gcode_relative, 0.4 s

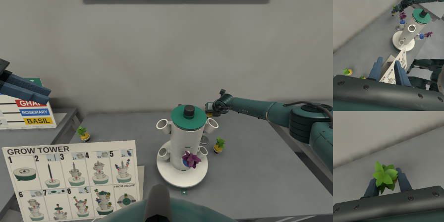R 697 -301 97, 58 -3 -81, -12 -99 -5, 38. L 397 290 443, 30 -60 -74, -89 -46 1, 30. Base. Camera 114 -4 627, 75 -4 -66, -5 -100 0

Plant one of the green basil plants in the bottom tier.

T1 G91 G1 X-74.7 Y31.2 Z43.6 A8.9 B-2.6 C8.3 S0.5
